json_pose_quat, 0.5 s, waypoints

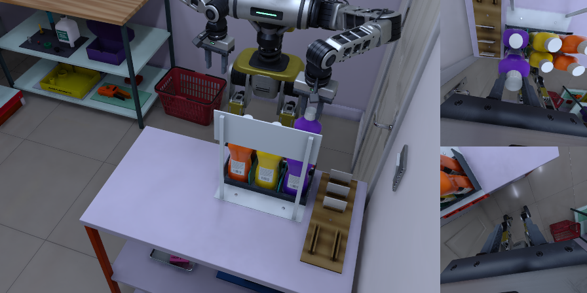R 340 -109 264, 1 -1 -100, -22 -98 0, 50. L 505 241 294, -8 1 -100, -15 -99 0, 33. Base. Camera 1470 290 1103, -66 -23 -72, -32 95 0
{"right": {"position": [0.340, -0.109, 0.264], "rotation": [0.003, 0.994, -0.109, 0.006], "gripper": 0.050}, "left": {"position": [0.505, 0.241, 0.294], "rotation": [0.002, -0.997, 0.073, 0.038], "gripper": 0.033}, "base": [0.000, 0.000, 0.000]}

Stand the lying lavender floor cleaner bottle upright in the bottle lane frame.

{"right": {"position": [0.339, -0.109, 0.264]}, "left": {"position": [0.509, 0.240, 0.255], "gripper": 0.023}}
